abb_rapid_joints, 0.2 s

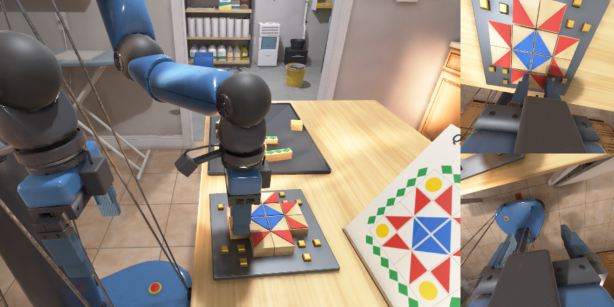R joints 10 -49 144 1 -89 -10, 171 -228 109, 10 0 -99, 0 -100 0, 94. L joints -50 16 80 0 -97 54, 375 -136 46, 0 0 -100, 8 -100 0, 34. Torso joints 802. Base. Camera 348 -501 406, 2 85 -52, 100 -2 1
T_ROB_R: MoveAbsJ [10.3,-49.2,144.0,1.1,-89.1,-10.3], vmax, fine, tool0;
T_ROB_R: g_MoveTo 94.0;
T_ROB_L: MoveAbsJ [-50.0,16.5,80.3,0.1,-96.6,54.4], vmax, fine, tool0;
T_ROB_L: g_MoveTo 33.8;
Set_torso [802.2];
Set_base [0.0,0.0,0.0];

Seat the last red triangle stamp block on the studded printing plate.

T_ROB_R: MoveAbsJ [10.3,-49.0,143.9,1.1,-89.2,-10.3], vmax, fine, tool0;
T_ROB_L: MoveAbsJ [-50.1,16.8,79.4,-0.2,-96.5,54.5], vmax, fine, tool0;
T_ROB_L: g_MoveTo 43.8;
Set_base [-0.1,-0.1,0.0];
